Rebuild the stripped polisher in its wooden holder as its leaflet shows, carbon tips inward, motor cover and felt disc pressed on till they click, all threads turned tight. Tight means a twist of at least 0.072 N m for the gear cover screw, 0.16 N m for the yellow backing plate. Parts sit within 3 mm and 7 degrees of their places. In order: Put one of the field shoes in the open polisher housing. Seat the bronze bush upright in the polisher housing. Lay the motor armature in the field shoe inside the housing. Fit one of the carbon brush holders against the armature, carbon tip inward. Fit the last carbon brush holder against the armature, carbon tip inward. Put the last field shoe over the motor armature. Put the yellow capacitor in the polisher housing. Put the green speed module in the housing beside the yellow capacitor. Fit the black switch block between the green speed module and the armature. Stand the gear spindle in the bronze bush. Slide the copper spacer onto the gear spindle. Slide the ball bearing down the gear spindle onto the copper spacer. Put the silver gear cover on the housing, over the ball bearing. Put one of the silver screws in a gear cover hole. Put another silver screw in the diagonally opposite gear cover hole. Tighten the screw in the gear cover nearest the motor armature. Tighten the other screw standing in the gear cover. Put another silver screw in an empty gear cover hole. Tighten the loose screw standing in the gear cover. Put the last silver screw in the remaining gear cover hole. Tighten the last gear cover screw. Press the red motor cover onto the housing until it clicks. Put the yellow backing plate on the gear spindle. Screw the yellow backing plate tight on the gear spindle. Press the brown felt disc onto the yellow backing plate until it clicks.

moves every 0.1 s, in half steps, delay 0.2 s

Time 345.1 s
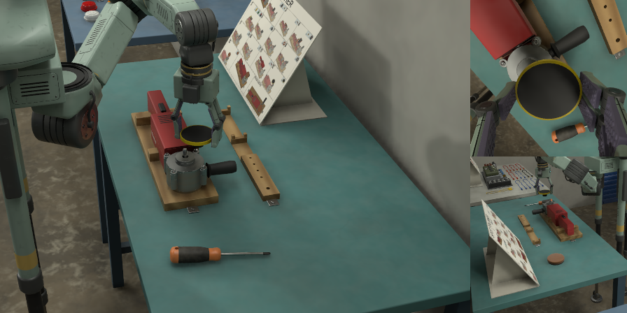C533 R481703579501600500598499479072e439656658

hold
hold
R500500500
hold
hold
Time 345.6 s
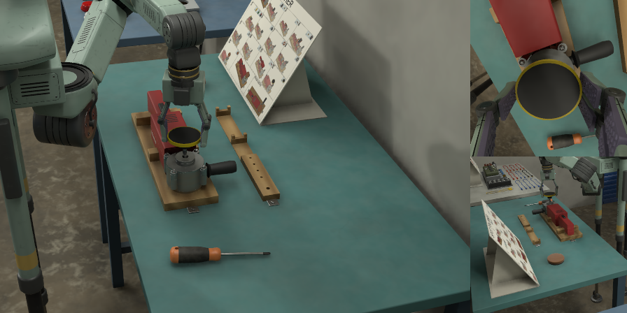C533 R476706581500600500600500494073e433655660

R502502501
R503506499
R501508498
R500510500
R500510500
R500510500
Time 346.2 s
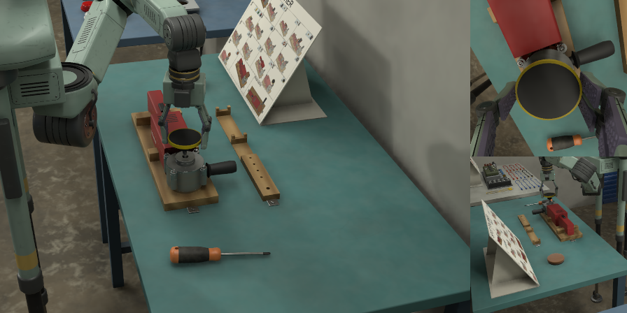C533 R476708581500600500600500494073e433656660

R500510500
R500510500
hold
R500500500
R500498500
